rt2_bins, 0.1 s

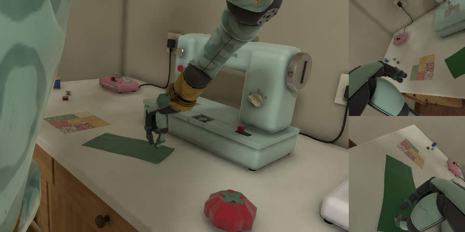R 493 -164 40, -5 5 -100, 78 62 -1, 3, tips 13 27 103, 14 49 103, 5 36 61. L 449 92 223, 0 0 -100, -100 0 0, 81, tips 13 10 103, 18 -89 104, 3 -89 105. Camera -166 -203 319, 95 0 -31, 3 -100 8

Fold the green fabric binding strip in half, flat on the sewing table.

0 128 128 127 128 128 128 216 128 128 128 128 128 128 128 128 128 128 128 128 128 128 128 0 128 128 128 128 128 128 128 128 128
